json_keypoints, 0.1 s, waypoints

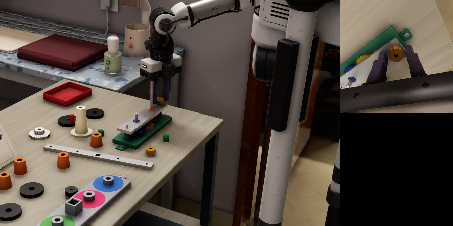R 634 -31 69, 0 1 -100, -11 -99 -1, 34. Base. Camera -397 1015 716, 62 -66 -43, -71 -70 4
{"arm": {"points": [634.2, -31.8, 189.3, 637.5, -4.2, 69.5, 631.5, -57.7, 69.1]}, "base": [0.0, 0.0, 0.000]}

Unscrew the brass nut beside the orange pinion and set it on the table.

{"arm": {"points": [634.5, -31.3, 189.4, 650.8, -8.8, 69.6, 619.6, -52.6, 69.2]}, "base": [0.5, 0.4, 0.000]}
